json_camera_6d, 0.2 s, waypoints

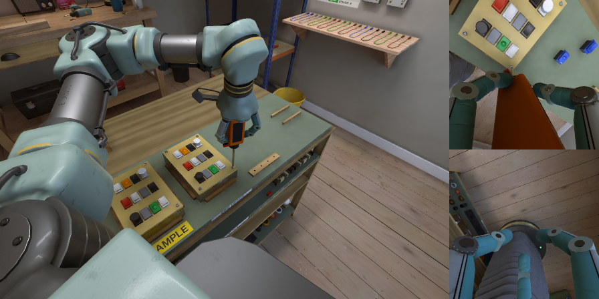R 517 255 357, 0 70 72, -14 71 -69, 38, tips 0 -27 146, 23 14 146, -23 13 147. L 28 -45 570, 0 54 84, -35 -79 51, 35, tips 0 21 142, 31 -7 145, -20 -11 144. Base. Head 36 46. Camera 583, 0 -70 -72
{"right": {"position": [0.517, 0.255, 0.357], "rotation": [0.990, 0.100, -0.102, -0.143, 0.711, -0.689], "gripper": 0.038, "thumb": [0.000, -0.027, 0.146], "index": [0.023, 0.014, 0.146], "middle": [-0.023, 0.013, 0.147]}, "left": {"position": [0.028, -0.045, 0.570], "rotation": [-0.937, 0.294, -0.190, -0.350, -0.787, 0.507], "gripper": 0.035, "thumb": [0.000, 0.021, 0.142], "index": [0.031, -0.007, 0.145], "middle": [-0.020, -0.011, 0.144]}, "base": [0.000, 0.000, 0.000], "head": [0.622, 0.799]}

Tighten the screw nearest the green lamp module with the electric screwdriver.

{"right": {"position": [0.517, 0.254, 0.358], "rotation": [0.988, 0.109, -0.109, -0.154, 0.711, -0.686], "gripper": 0.038, "thumb": [0.000, -0.027, 0.146], "index": [0.024, 0.014, 0.146], "middle": [-0.023, 0.013, 0.146]}, "left": {"position": [0.028, -0.038, 0.577], "rotation": [-0.937, 0.290, -0.193, -0.349, -0.786, 0.510], "gripper": 0.020, "thumb": [0.000, 0.016, 0.140], "index": [-0.010, -0.001, 0.123], "middle": [0.014, -0.002, 0.122]}, "base": [0.000, 0.000, -0.001], "head": [0.621, 0.799]}
